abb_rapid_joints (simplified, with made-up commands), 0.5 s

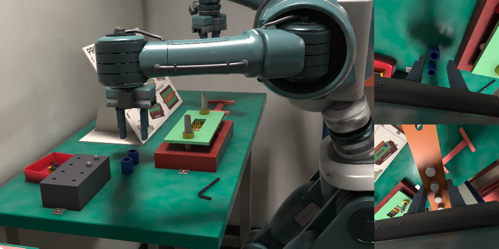R joints 89 79 -69 125 102 -106 -104, 333 -329 199, 0 0 -100, -47 -88 0, 40. L joints 91 27 -96 100 -91 85 -16, 440 72 76, 0 0 -100, -100 -1 0, 44. Torso joints 338. Base. Camera 38 1051 456, 25 -91 -32, -97 -25 -3
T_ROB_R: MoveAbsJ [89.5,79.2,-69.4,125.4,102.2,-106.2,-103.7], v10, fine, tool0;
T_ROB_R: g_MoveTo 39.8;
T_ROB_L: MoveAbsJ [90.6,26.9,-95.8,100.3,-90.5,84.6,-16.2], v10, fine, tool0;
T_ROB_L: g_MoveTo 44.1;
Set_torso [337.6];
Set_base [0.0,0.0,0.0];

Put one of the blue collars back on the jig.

T_ROB_R: g_MoveTo 29.8;
T_ROB_L: MoveAbsJ [90.2,27.2,-97.8,99.7,-91.4,82.7,-17.0], v30, fine, tool0;
Set_torso [338.4];
Set_base [-0.2,0.2,0.0];
